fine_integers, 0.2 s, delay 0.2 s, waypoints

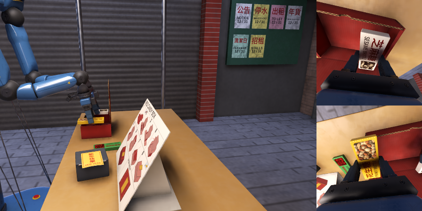R 510 -118 112, 17 0 -98, -1 100 0, 55. L 530 71 105, 34 0 -94, -1 100 0, 55. Base. Camera 638 -1332 502, 19 95 -26, 98 -19 1
51025,-11839,11239,-111,29674,-26,5470,53046,7071,10456,-78,27962,0,5470,0,0,0

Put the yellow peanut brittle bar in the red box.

50958,-11730,11214,20,29648,-44,5179,53046,7071,4456,-84,28012,-30,5175,-18,-5,-2
